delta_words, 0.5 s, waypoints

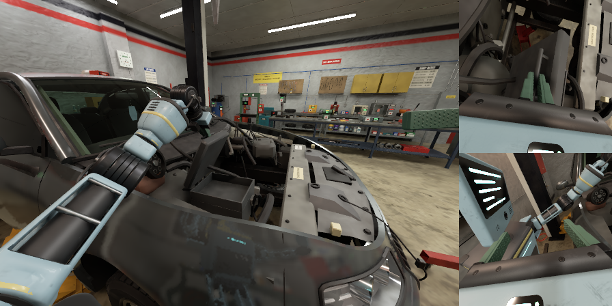R 211 10 118, -100 7 4, 6 22 97, 110. L -102 161 676, 26 80 55, 92 -4 -39, 10. Camera 1438, 0 34 94, 100 0 0

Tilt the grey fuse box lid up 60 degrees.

R right 0 L left 1 down 1 away 1 open 15
